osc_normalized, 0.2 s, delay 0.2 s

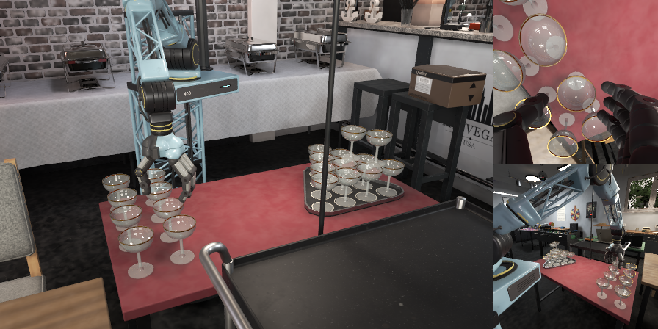R 664 -464 158, 0 0 -100, 76 65 0, 102, tips 0 -62 176, 30 54 178, 0 62 178, -30 54 178. Base. Camera 1633 -997 689, -70 61 -39, 66 75 -1

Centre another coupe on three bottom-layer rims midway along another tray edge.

[0.015, -0.011, -0.103, 0.000, 0.000, 0.000, -0.33, 0.000, 0.000, 0.000, 0.000, 0.000, 0.000, 0.000, 0.000, 0.000, 0.000, 0.000, 0.000, 0.000, 0.000, 0.000]
